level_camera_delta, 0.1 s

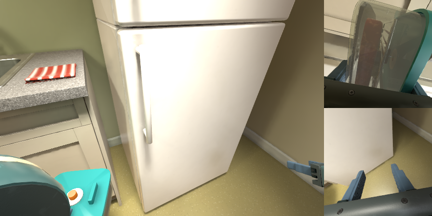R 406 371 269, -4 65 76, 100 3 3, 55. L -274 543 193, -11 4 99, -1 -100 4, 87. Base. Head 27 33. Camera 1119, 0 55 84, 100 0 0

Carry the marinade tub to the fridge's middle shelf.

R501521500500500500500 L501517500504500501494 B500500500
